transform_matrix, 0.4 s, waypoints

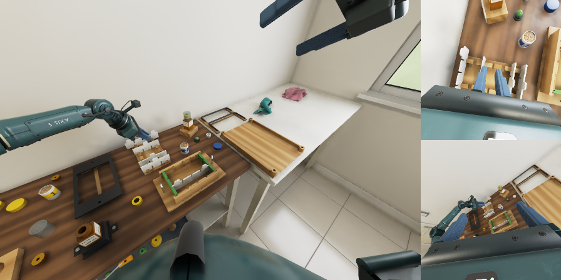R 402 -177 479, 70 50 -52, 32 -86 -40, 110. L 620 218 105, 36 -37 -86, -85 -50 -14, 19. Base. Camera 113 -9 500, 75 -8 -66, -11 -99 0
right matrix: 0.643 0.321 0.695 0.402 -0.108 -0.861 0.498 -0.177 0.758 -0.395 -0.519 0.479; gripper: 0.110
left matrix: 0.381 -0.852 0.358 0.620 -0.782 -0.504 -0.367 0.218 0.493 -0.140 -0.859 0.105; gripper: 0.019
base: 0.000 0.000 0.000

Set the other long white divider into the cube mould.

right matrix: 0.643 0.322 0.695 0.402 -0.107 -0.860 0.498 -0.177 0.758 -0.395 -0.519 0.479
left matrix: 0.362 -0.847 0.389 0.680 -0.794 -0.499 -0.349 0.276 0.489 -0.183 -0.853 0.098
